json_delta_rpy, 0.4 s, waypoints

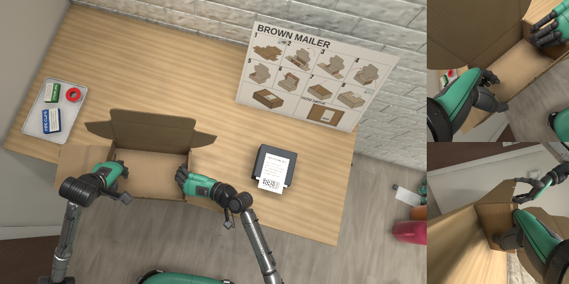R 641 40 887, 59 38 -71, -29 92 26, 5, tips 18 41 123, 20 61 124, 4 60 124, -12 62 121, -28 62 109. L 564 231 964, -30 2 -95, -95 6 30, 60, tips 16 -14 127, 21 -85 127, 4 -93 126, -12 -92 122, -27 -91 108. Base. Camera 504 -62 1874, 25 4 -97, 15 -99 0

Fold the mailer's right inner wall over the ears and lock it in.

{"right": {"position": {"x": -1.3, "y": 1.6, "z": -3.4}, "rotation": {"roll": 0.2, "pitch": -0.8, "yaw": 0.7}, "grip": 0.00, "thumb": {"thumb_x": -0.9, "thumb_y": 15.2, "thumb_z": -6.3}, "index": {"index_x": 0.0, "index_y": -6.0, "index_z": -2.0}, "middle": {"middle_x": 0.1, "middle_y": -2.0, "middle_z": -0.9}, "ring": {"ring_x": 0.0, "ring_y": -0.1, "ring_z": 0.0}, "little": {"little_x": -0.1, "little_y": 0.7, "little_z": 0.8}}, "left": {"position": {"x": 16.1, "y": 23.5, "z": 8.0}, "rotation": {"roll": 0.2, "pitch": -6.7, "yaw": -15.2}, "grip": 0.45, "thumb": {"thumb_x": -0.7, "thumb_y": -9.8, "thumb_z": -3.2}, "index": {"index_x": 0.0, "index_y": 8.6, "index_z": -1.6}, "middle": {"middle_x": 0.0, "middle_y": 8.4, "middle_z": -1.1}, "ring": {"ring_x": 0.0, "ring_y": 8.1, "ring_z": 0.0}, "little": {"little_x": -0.7, "little_y": 5.2, "little_z": 1.3}}, "base": {"forward": 0.0, "left": 0.1, "turn_left": 0.0}}
